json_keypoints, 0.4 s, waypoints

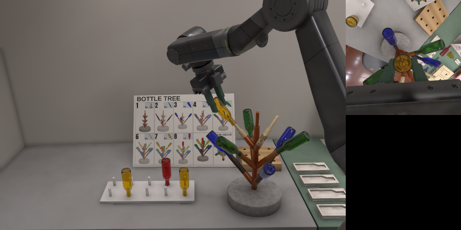R 588 -151 328, -22 -26 -94, -7 -96 28, 32. Base. Camera -10 685 712, 64 -67 -37, -73 -68 -5
{"arm": {"points": [613.9, -120.2, 441.2, 589.9, -126.5, 320.9, 585.9, -176.5, 335.7]}, "base": [0.0, 0.0, 0.000]}

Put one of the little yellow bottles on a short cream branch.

{"arm": {"points": [596.1, -124.2, 422.4, 571.8, -133.4, 303.0, 568.4, -177.5, 316.0]}, "base": [-0.1, 0.0, 0.000]}
